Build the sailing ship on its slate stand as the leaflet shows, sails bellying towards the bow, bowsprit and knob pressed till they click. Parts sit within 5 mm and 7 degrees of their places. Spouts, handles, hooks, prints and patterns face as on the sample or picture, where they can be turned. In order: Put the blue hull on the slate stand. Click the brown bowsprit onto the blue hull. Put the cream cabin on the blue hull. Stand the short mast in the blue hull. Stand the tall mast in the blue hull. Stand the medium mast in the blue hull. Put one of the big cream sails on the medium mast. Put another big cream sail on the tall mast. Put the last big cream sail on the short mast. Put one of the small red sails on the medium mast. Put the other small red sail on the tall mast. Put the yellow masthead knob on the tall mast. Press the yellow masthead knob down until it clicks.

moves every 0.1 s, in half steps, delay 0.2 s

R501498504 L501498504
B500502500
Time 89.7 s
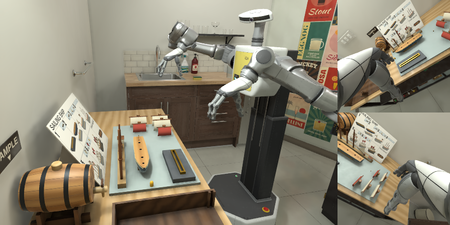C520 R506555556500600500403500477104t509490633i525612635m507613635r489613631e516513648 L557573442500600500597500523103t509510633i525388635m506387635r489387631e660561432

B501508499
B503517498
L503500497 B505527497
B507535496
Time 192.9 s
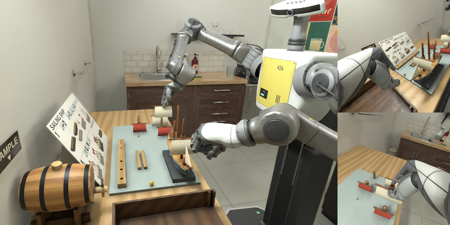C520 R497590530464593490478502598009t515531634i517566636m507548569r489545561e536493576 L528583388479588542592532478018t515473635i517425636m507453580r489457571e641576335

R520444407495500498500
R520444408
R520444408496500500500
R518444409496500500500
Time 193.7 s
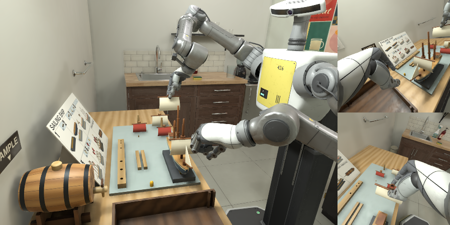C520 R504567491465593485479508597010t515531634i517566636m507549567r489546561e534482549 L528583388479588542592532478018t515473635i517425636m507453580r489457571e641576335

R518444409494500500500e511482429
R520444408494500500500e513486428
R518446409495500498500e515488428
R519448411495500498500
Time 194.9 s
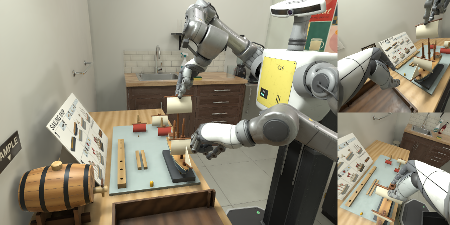C520 R512557449467592480479514597010t515531634i517566636m507549567r489546561e538480514 L528583388479588542592532478018t515473635i517425636m507453580r489457571e641576335

Rt500509498i501491498r500501499
R501498504t500509498
Rt501510497
Rt501510497
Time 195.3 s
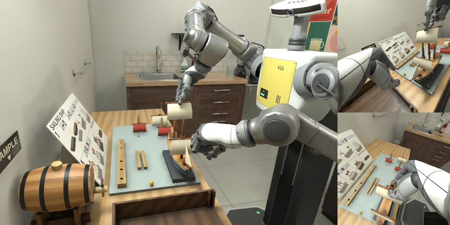C520 R513562449467592480479514597010t515531634i517566636m507549567r489546560e537483512 L528583388479588542592532478018t515473635i517425636m507453580r489457571e641576335

Rt501510497
Rt501509498i502490497
Rt500509498
Rt500509498
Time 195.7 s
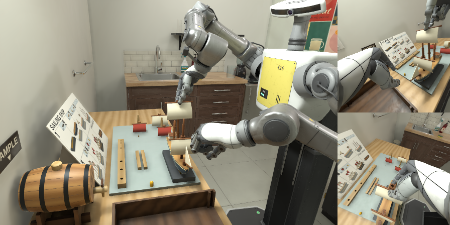C520 R513561449467592479479514597010t515532634i516566636m507549567r489547560e537483512 L528583388479588542592532478018t515473635i517425636m507453580r489457571e641576335

R501504504t500509498i501491497
R501510504502500499500t501509498
R503516503t501510497
R503518503498502501500t501510498
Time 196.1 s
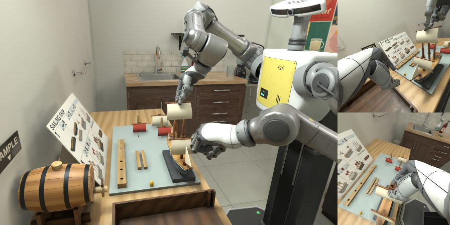C520 R513562449467592480479514597010t515531634i517566636m507549567r489547560e537483512 L528583388479588542592532478018t515473635i517425636m507453580r489457571e641576335

R504524505
R502528506497500499500
R502530506497498499500
R501530504496500500500
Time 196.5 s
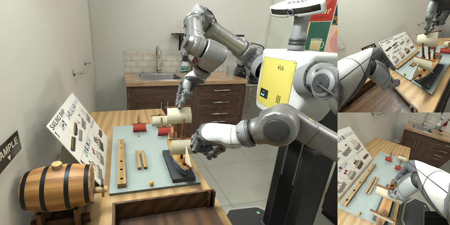C520 R513567449467592480480514597010t515531634i517566636m507549567r489547560e536485512 L528583388479588542592532478018t515473635i517425636m507453580r489457571e641576335

R503530503
R503526503497500499500
R503520503
R502514506
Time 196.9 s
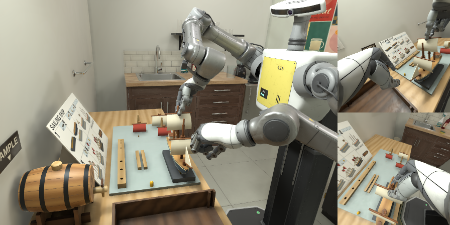C520 R513574449468592478480516597010t515531634i517566636m507549567r489547560e534489511 L528583388479588542592532478018t515473635i517425636m507453580r489457571e641576335

R501512504
R501510504
R503506501
hold
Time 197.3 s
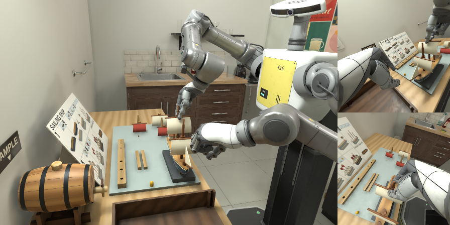C520 R513577449468592477480517596010t515531634i517566636m507549567r489547560e533491511 L528583388479588542592532478018t515473635i517425636m507453580r489457571e641576335

hold
R501498504
hold
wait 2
R503502501505500502500
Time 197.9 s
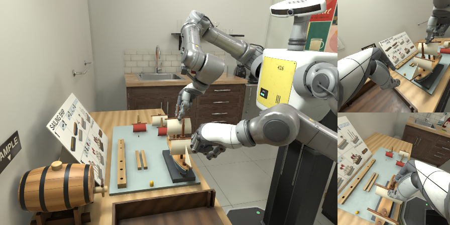C520 R513578449468592477480517596010t515531634i517566636m507549567r489547560e533492511 L528583388479588542592532478018t515473635i517425636m507453580r489457571e641576335

R504506500510500503500
R504514499514500503500
R504522499515498505500
R504532499510498505500
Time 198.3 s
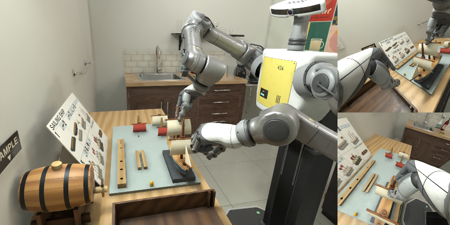C520 R513579449467593481480512597010t515531634i517566636m507549567r489547560e533492509 L528583388479588542592532478018t515473635i517425636m507453580r489457571e641576335

R504540500507500502500
R503542501
R503536501503500501500
R503524501505500502500
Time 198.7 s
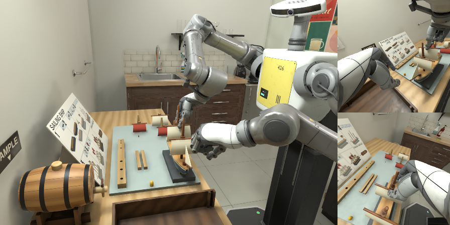C520 R513586449465593488479505598010t515531634i517566636m507549567r489547560e534497502 L528583388479588542592532478018t515473635i517425636m507453580r489457571e641576335

R504512500508500503500
R504504500507500502500
hold
hold
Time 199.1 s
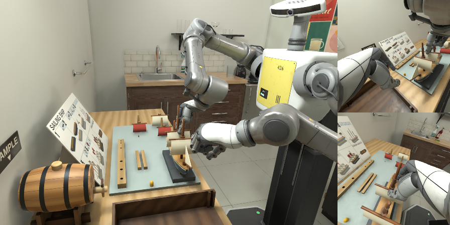C520 R513591448464593492479500598010t515531634i517566636m507549567r489547560e534501498 L528583388479588542592532478018t515473635i517425636m507453580r489457571e641576335

hold
hold
hold
R501500502t500505499i500496499
